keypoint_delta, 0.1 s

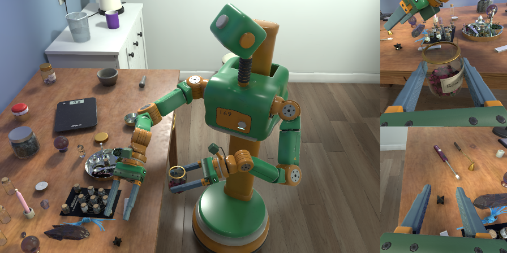R -205 721 516, -23 46 -86, -96 2 27, 45. L -56 757 663, -96 27 -11, -11 1 99, 60. Camera 812, 0 63 78, 100 1 0

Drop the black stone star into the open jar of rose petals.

R499530493500499500500499500 L501500500501499491498500510
